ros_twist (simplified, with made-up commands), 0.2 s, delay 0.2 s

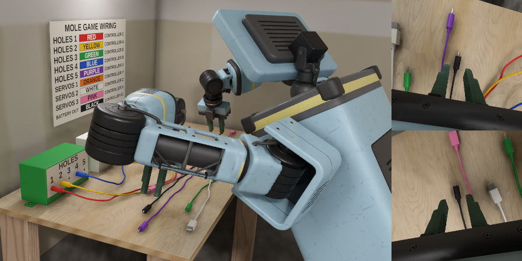R 573 -270 50, 7 -38 -92, -98 -18 0, 33. L 388 290 49, -10 37 -92, 96 29 1, 26. Base. Camera -252 996 506, 56 -77 -30, -80 -60 6

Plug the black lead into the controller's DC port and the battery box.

right_twist: {linear: {x: 0.002, y: -0.023, z: -0.063}, angular: {x: 0.00, y: 0.00, z: 0.00}}
right_gripper: {position: 0.023}
left_twist: {linear: {x: -0.006, y: 0.025, z: -0.061}, angular: {x: 0.00, y: 0.00, z: 0.06}}
left_gripper: {position: 0.023}
cmd_vel: {linear: {x: 0.000, y: 0.000}, angular: {z: 0.00}}
